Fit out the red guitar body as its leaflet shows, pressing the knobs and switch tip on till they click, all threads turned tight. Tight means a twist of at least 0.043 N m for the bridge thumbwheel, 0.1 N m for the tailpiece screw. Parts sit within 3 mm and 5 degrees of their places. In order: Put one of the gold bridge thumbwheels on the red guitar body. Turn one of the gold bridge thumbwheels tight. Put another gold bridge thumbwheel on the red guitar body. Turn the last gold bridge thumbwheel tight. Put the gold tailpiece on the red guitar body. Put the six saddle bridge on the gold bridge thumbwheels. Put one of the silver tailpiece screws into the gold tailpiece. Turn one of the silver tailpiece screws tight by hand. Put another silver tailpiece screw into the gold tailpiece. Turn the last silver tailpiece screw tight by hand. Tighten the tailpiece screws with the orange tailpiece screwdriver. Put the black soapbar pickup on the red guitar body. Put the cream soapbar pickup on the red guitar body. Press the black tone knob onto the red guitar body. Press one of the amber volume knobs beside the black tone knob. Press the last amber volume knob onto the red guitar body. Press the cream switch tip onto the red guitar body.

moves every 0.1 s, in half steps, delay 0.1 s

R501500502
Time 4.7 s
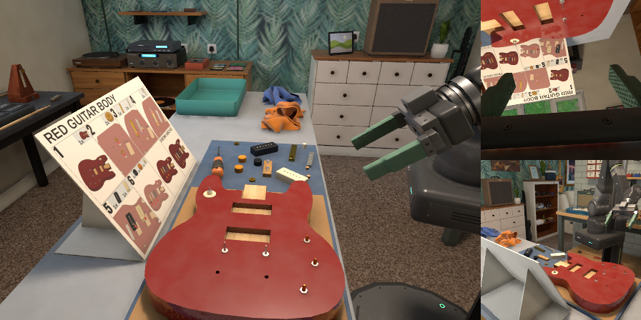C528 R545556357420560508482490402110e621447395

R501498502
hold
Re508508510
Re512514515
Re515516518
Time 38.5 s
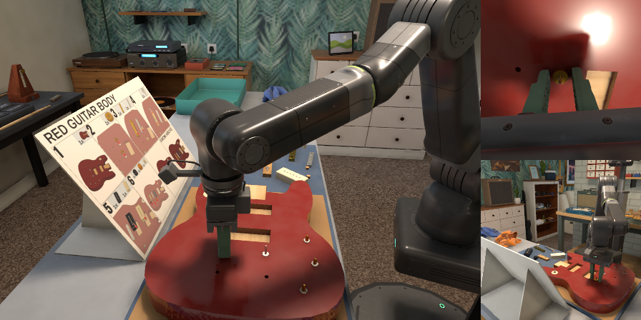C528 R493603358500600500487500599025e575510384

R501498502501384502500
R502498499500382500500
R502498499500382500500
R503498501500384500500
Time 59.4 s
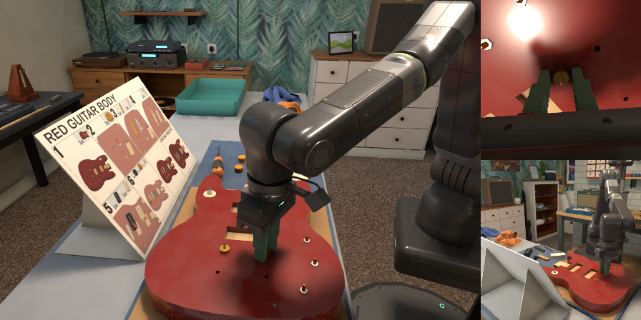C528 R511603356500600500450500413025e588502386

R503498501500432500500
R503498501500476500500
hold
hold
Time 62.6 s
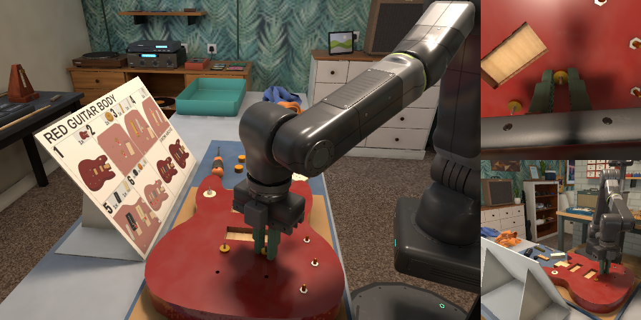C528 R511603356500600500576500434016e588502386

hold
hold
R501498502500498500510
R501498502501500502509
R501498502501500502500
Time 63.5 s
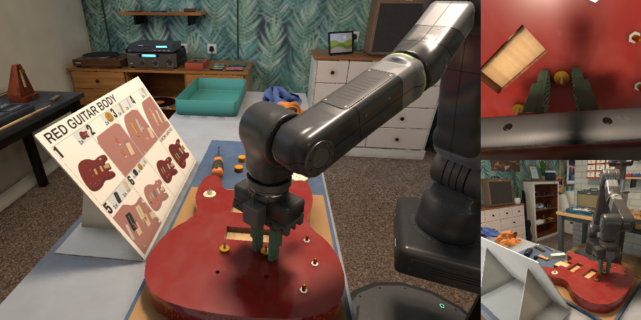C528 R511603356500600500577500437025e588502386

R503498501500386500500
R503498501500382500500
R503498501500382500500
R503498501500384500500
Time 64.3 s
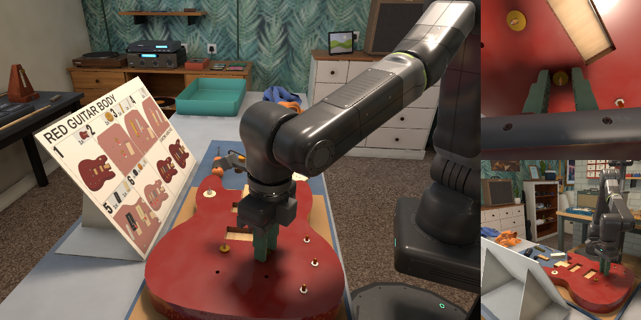C528 R511603356500600500549500587025e588502386

R500498500500384500500
R501498502500384500500
R503498501500382500500
R503498501500382500500
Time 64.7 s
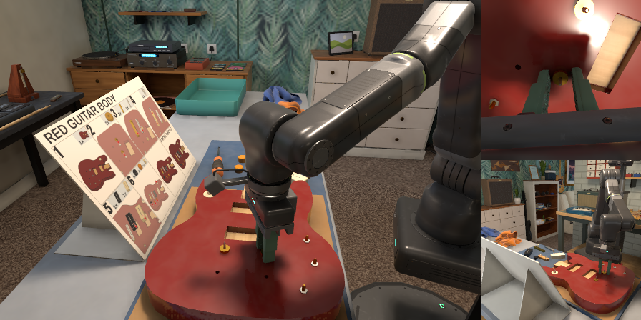C528 R511603356500600500463500593025e588502386

R503498501500382500500
R501498502500382500500
R501498502501384502500
R503500501501384502500
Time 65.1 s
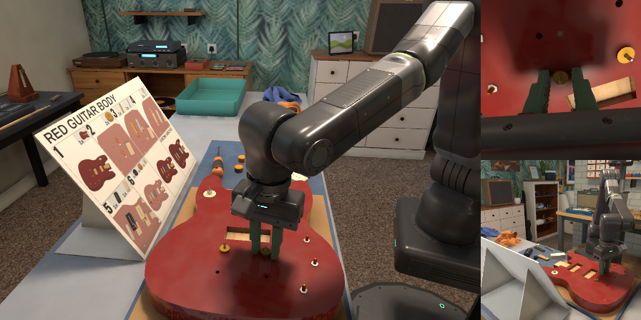C528 R511603356500600500404500529025e588502386

R503498501500382500500
R503498501500382500500
R501498502500382500500
R503498501500382500500
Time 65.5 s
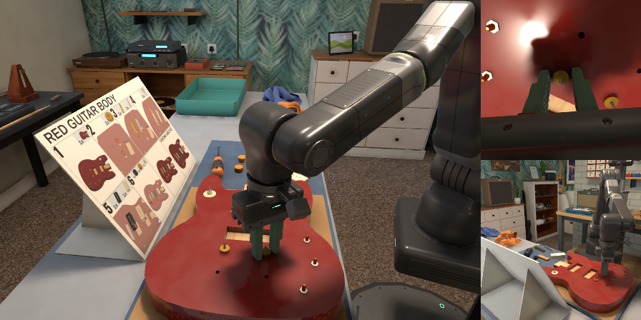C528 R511603356500600500418500443025e588502386

R503500501500384500500
R503500501500392500475
R500498500500432500500
R500498500498476501500
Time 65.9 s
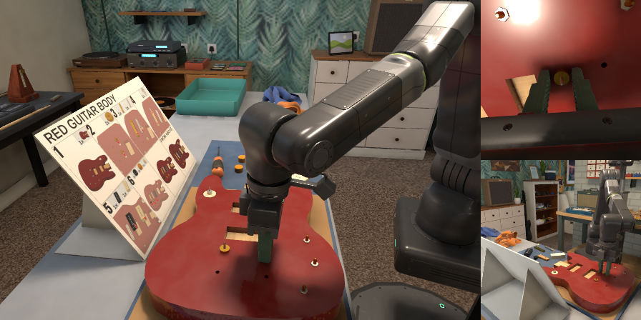C528 R511603356500600500485500401025e588502386

hold
hold
hold
R503498501501508502500
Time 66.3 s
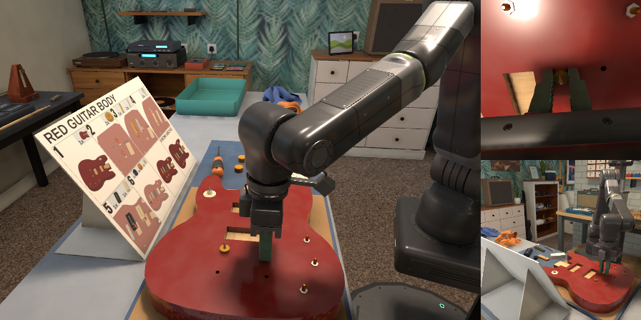C528 R511603356500600500489500401016e588502386

R503498501500550500500
R503498501500594500500
R503498501500614500500
R503498501500616500500
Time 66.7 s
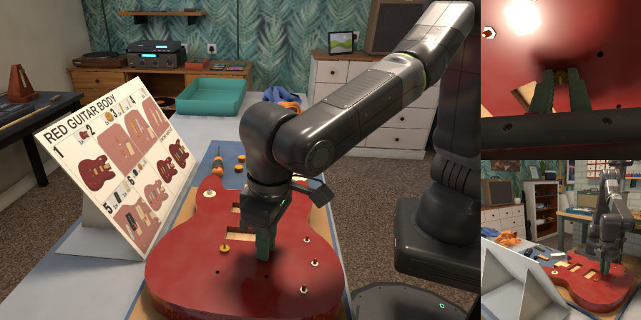C528 R511603356500600500444500417016e588502386

R501498502500616500500
R501498502500618500500
R501498502500618500500
R501498502500618500500
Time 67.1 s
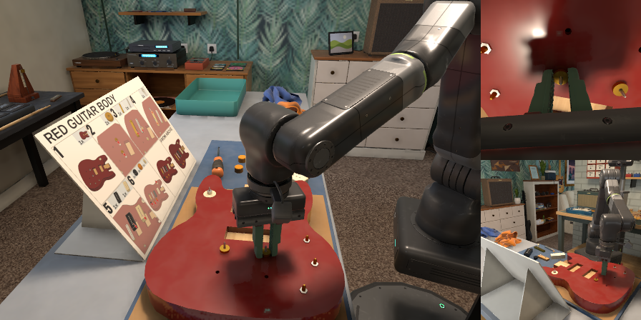C528 R511603356500600500400500491016e588502386

R501498502500618500500
R501498502500616500500
R501498502500616500500
R501498502500618500500
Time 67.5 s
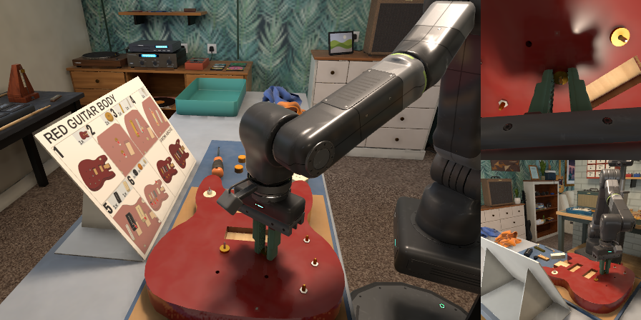C528 R512603356500600500430500572016e588502386

R501498502498618501500
R501498502498618501500
R501498502500618500500
R501498502500618500500
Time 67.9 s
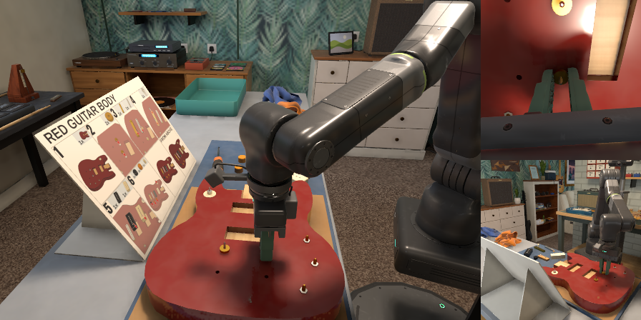C528 R512603356500600500513500599016e588502386

R501498502500616500500
R501498502500616500500
R501498502500618500500
R501498502500618500500
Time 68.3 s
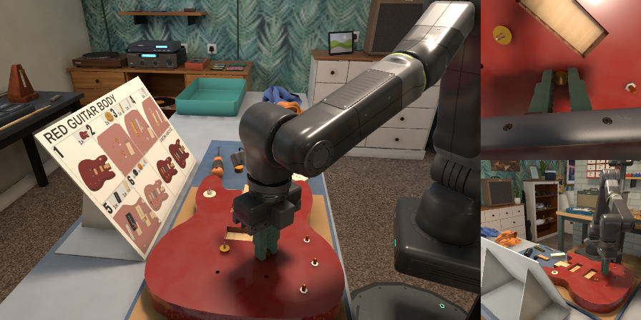C528 R511603356500600500585500553016e588502386

R501498502500618500500
R501498502500618500500
R501498502500618500500
R501498502500608500500
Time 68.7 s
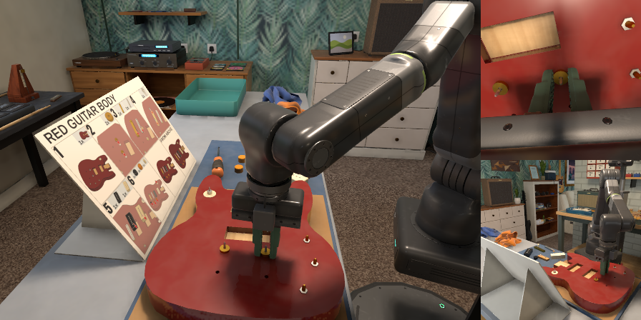C528 R511603356500600500594500466016e588502386

R501498502500566500500
R501498502500524500500
hold
hold
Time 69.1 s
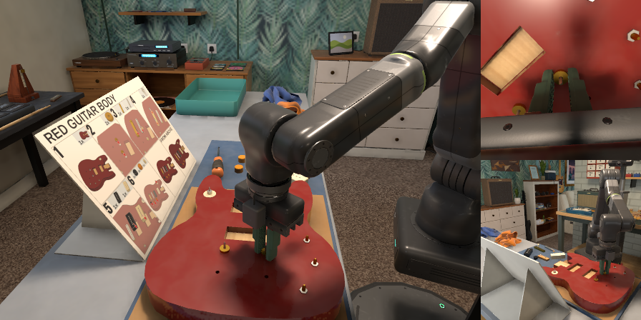C528 R511603356500600499573500431016e588502386

R501498502501500502510
R501498502501500502509
hold
hold
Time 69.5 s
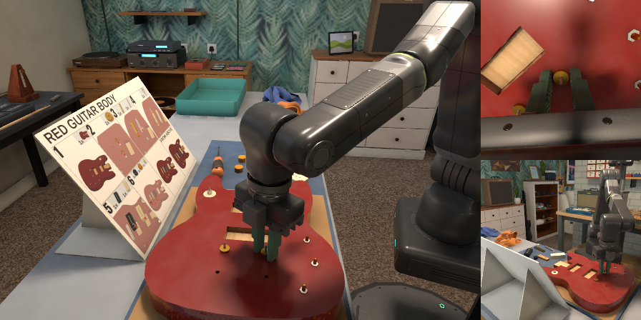C528 R511603356500600500572500431026e588502386

R503498501500492500500
R503498501500450500500
R503498501500406500500
R503498501500388500500
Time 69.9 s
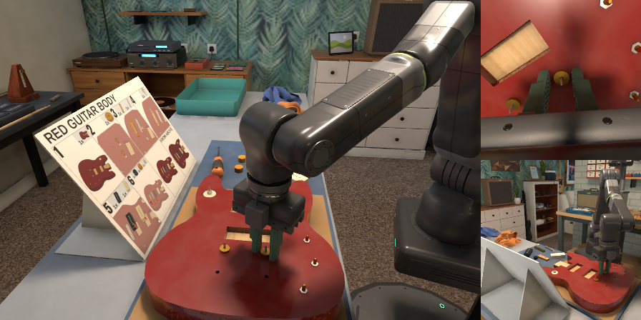C528 R511603356500600500588500452025e588502386

R503498501500384500500
R503500501500384500500
R503500501500384500500
R501498502500382500500
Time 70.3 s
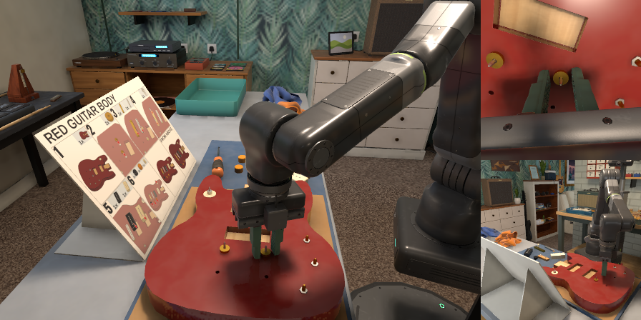C528 R511603356500600500593500537025e588502386

R501498502500382500500
R503498501500384500500
R503498501500384500500
R503498501500384500500
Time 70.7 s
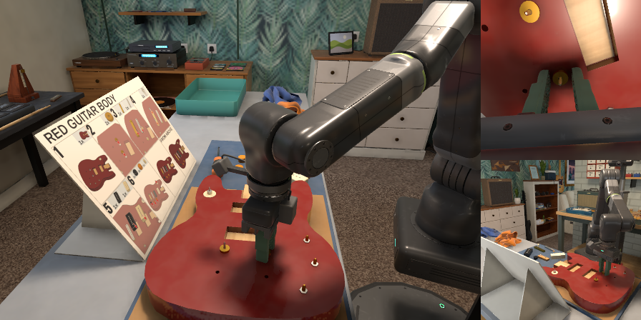C528 R511603356500600500530500596025e588502386

R500500500500384500500
R500500500500384500500
R503498501500384500500
R503498501500384500500
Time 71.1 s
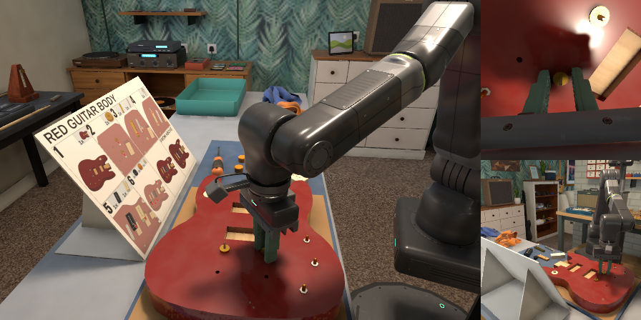C528 R511604356500600500445500583025e588502386

R503498501501384502500
R501498502501384502500
R503498501500392500475
R503498501500432500500
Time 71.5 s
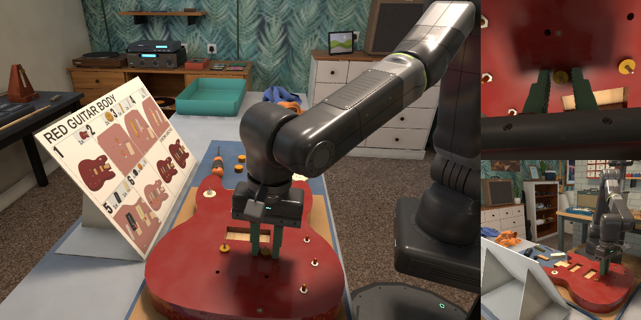C528 R511603356500600500401500511025e588502386

R501498502500476500500
hold
R501498502500508500500
R501498502500548500500
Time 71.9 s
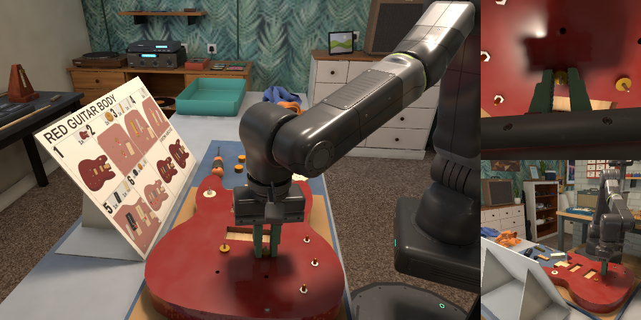C528 R511603356500600500400500491016e588502386

R501498502500590500500
R501498502500610500500
R501498502500614500500
R501498502500612500500
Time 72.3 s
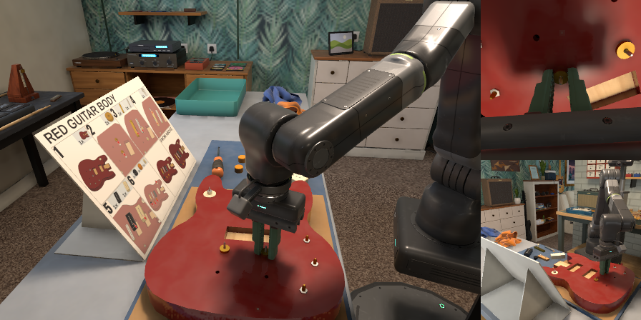C528 R512603356500600500417500555016e588502386

R501498502500612500500
R501498502501614502500
R501498502501614502500
R501498502500612500500
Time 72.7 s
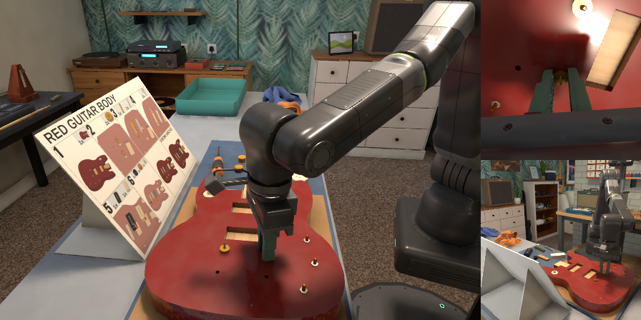C528 R512603356500600500488500599016e588502386

R501498502500612500500
R501498502500614500500
R501498502500614500500
R501498502500614500500
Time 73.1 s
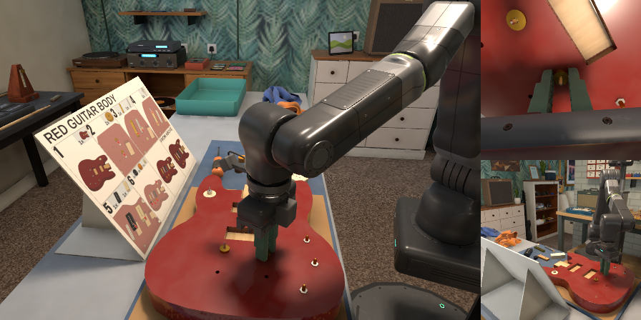C528 R511603356500600500567500575017e588502386

R503498501501614502500
R503498501501614502500
R502498499500612500500
R501498502498614501500
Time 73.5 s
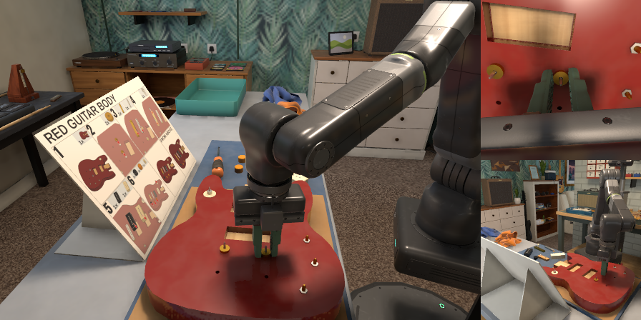C528 R511603356500600500600500498018e588502386

R501500502498608501500
R501500502500578500500
R501498502502546499500
R501498502501522502500
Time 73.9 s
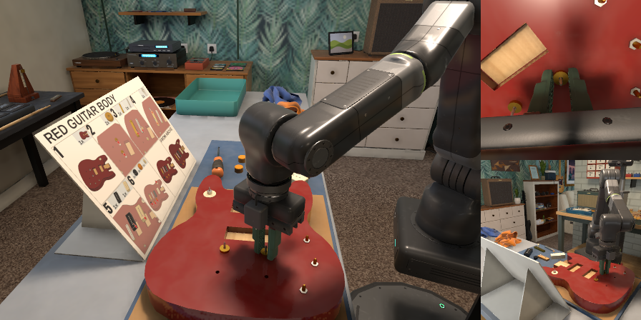C528 R512603356500600500577500436017e588502386

R501498502501508502500
hold
hold
R501498502500500500510
R501498502500500500508
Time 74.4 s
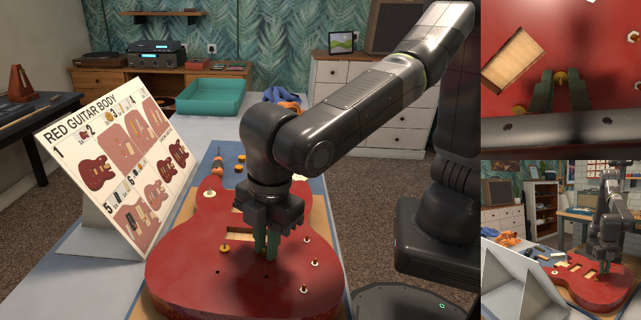C528 R512603356500600500573500432017e588502386

hold
hold
hold
hold
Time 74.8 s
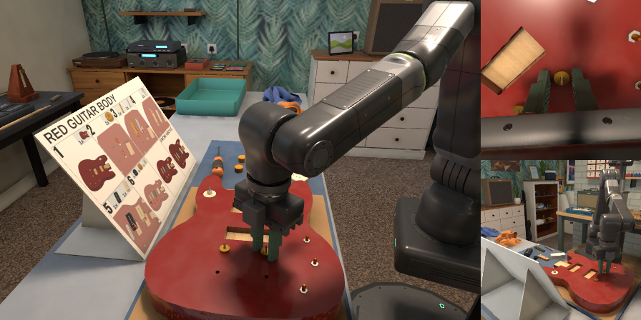C528 R511603356500600500573500431025e588502386

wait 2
R502484499
R503468503
R508450523502498499500
R512442547503494497500
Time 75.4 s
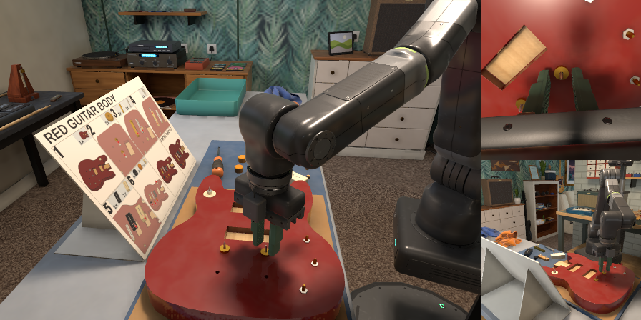C528 R512599357500600501573500432025e589501387

R520452580506490494500
R529470604510486492503
R531486616512486492500
R531496618512486492500
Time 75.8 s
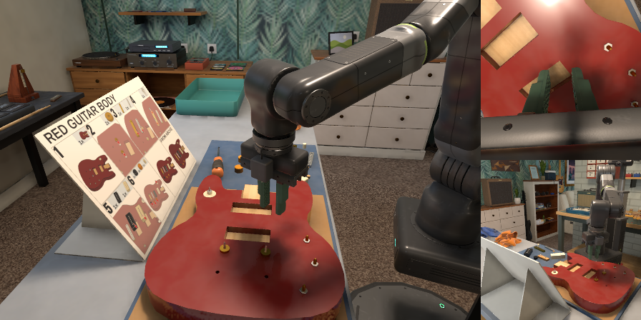C528 R516590375504600506578500438025e595496395

R531500618512484492500
R532498620514484491500
R532498620514484491500
R532500620513484493503
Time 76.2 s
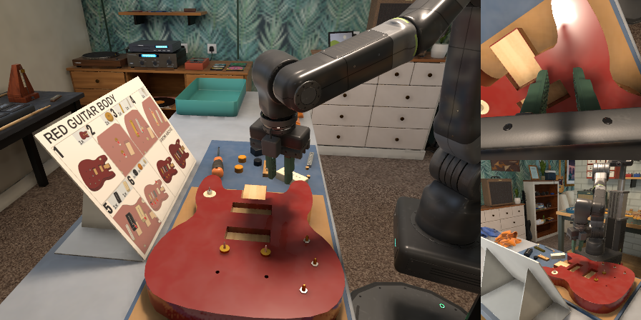C528 R523590401510598516585500447028e599493403

R532500620514484493500
R531498618514484493500
R531500618514484493500
R532500620515484495500
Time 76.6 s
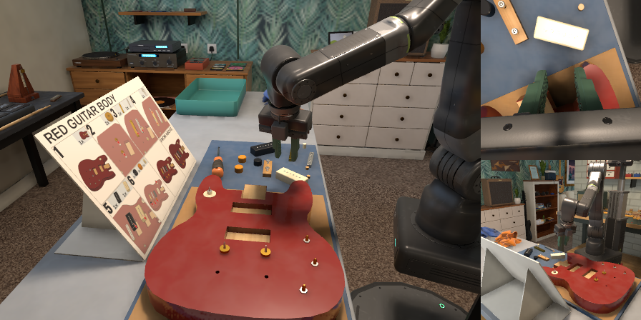C528 R529590427512596526591500458031e603491410

R531500618515486495500
R531502616513486495503
R528508609514486497500
R527514601514486497500
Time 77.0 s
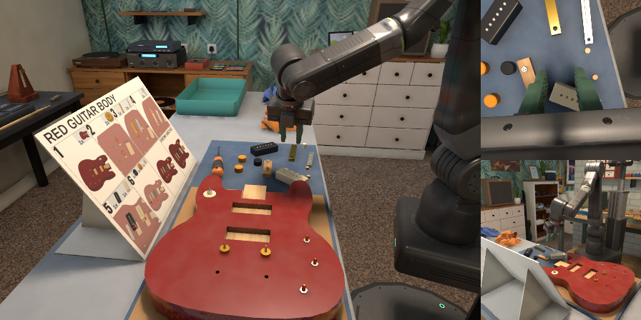C528 R536590452512592536595500468031e606490416

R524528591511488496500
R520542580510490499500
R515552560508492499500
R511552538
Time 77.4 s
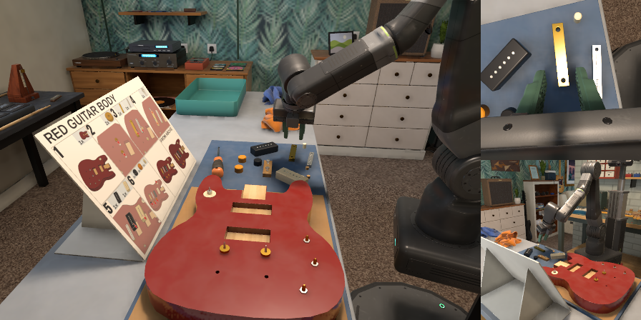C528 R540598471511589544597500476034e604491421

R505540521
R503526509
hold
hold
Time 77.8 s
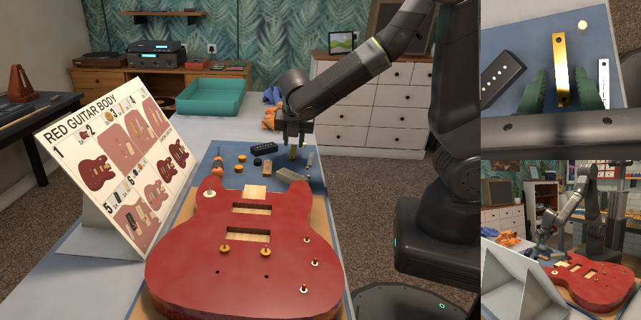C528 R541605475511589545597500477034e598493424

R502500499
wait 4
R499500498
hold
hold
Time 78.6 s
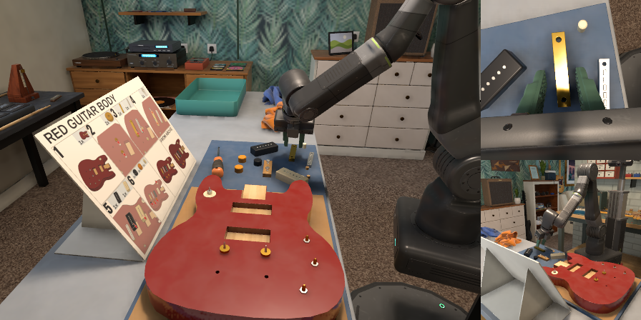C528 R541606475511589545597500477034e598493424

hold
R504510505
R505522509
R504526511
R504526511
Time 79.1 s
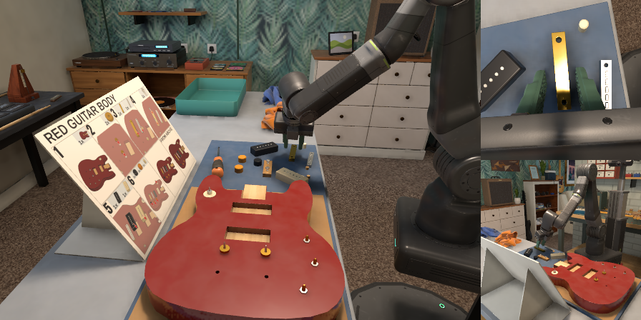C528 R541608476511589545597500477034e596493424

R504522511
R503516508
R503508503
hold
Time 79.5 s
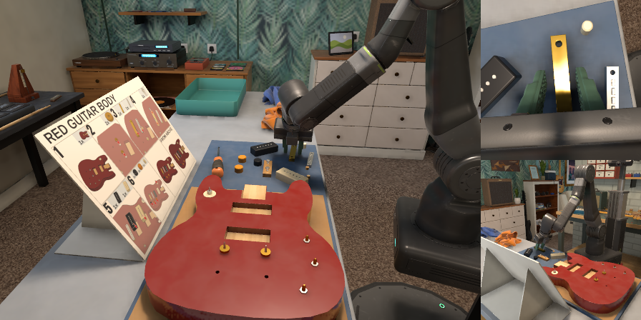C528 R542613478511589545597500477034e593495426

hold
R502498499500498500466
hold
hold
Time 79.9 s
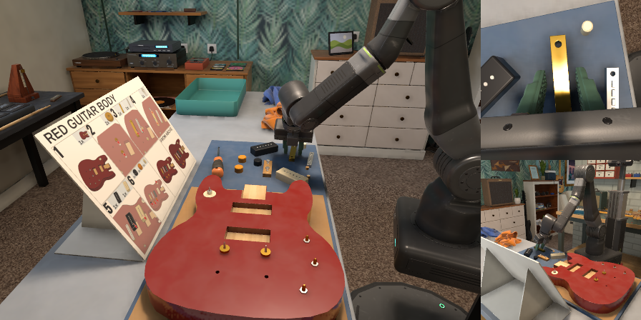C528 R542614478510589545598500478034e593495426

hold
hold
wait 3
R502486499
R501468497
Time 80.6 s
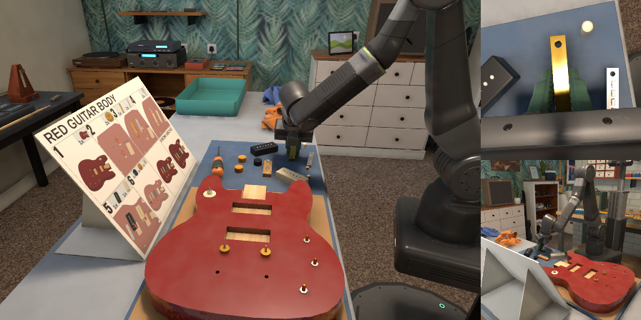C528 R542613478511589545598500478017e593495426

R500444494
R497424486500496500500
R488416460500486500500
R478424431502476499500
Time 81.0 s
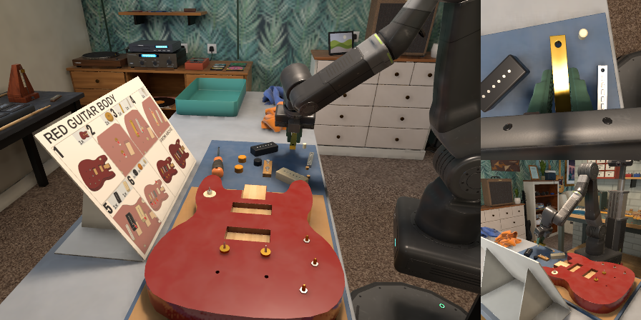C528 R541600476509589545598500481017e601492424

R472446410502468499500
R468470397500462500500
R466486391498460501500
R465496389498460501500
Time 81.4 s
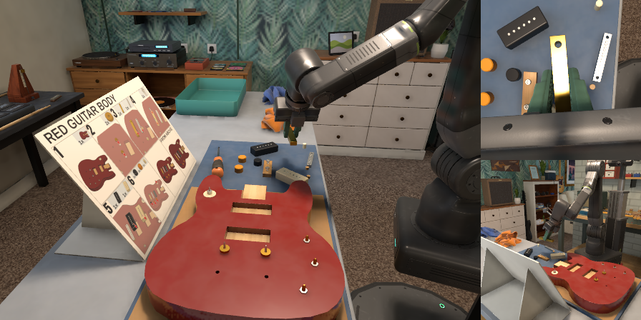C528 R534590455497588547600500506017e611488417

R464500387498458501500
R464502387498458501500
R464502387500460500500
R464502387500460500500
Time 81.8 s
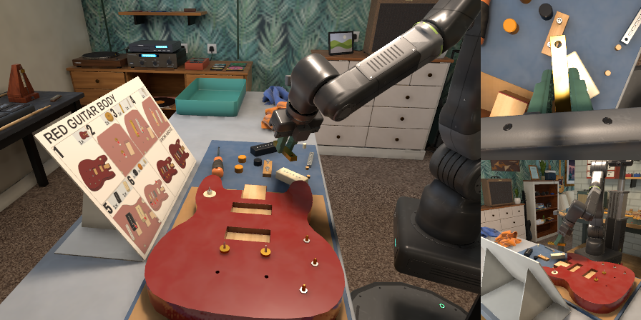C528 R527590431483588544593500536017e613488412

R464500387498458501500
R465500389497458499500
R462502388497458499500
R462502388498460501500
